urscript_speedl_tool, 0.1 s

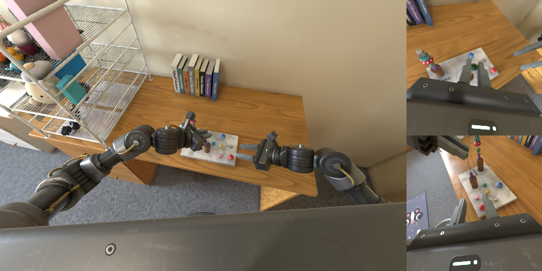R 155 577 299, -74 53 42, 49 0 87, 36. L 16 556 368, 63 59 51, 64 0 -77, 15. Camera 1469, 0 84 54, 100 0 0

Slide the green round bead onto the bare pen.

speedl(in_tool([0.000, 0.000, 0.000, 0.00, 0.00, 0.00]), a=5) # right
rq_move(171) # right
speedl(in_tool([-0.015, -0.003, 0.012, 0.00, 0.00, 0.00]), a=5) # left
rq_move(232) # left
